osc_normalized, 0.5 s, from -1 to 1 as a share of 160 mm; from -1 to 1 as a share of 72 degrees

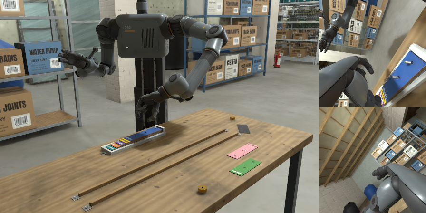R 469 -231 366, 86 51 6, 45 -82 36, 96, tips 17 -13 122, 29 106 123, 6 107 125, -18 107 121. L 564 112 107, 49 -35 -80, 49 87 -8, 36, tips 17 -11 113, 27 -82 114, 6 -44 74, -13 -40 66. Base. Camera 1753 424 525, -94 -18 -28, -19 98 -2

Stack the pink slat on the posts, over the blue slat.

[0.007, 0.009, 0.000, 0.000, 0.000, 0.000, -1.00, 0.000, 0.000, 0.000, 0.000, 0.000, 0.000, 0.000, 0.000, 0.000, 0.000, 0.000, 0.000, -0.002, 0.009, 0.002, 0.000, 0.000, 0.000, 0.25, 0.000, 0.000, 0.000, 0.000, 0.000, 0.000, 0.000, 0.000, 0.000, 0.000, 0.000, 0.000, 0.431, 0.042, 0.157]
